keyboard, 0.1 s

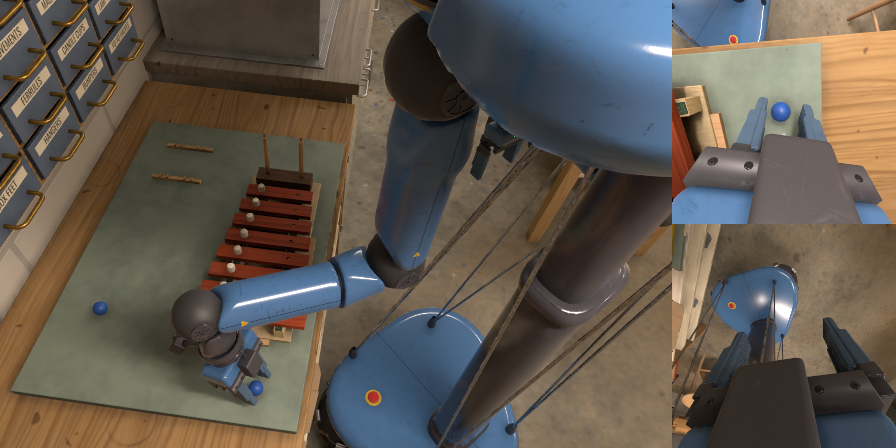R 396 803 813, 0 100 0, 83 0 56, 94. L -105 876 317, 31 94 -12, -38 1 -92, 42. Base. Camera 930, 3 79 61, 100 -4 0

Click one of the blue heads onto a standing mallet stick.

L> d1 f2
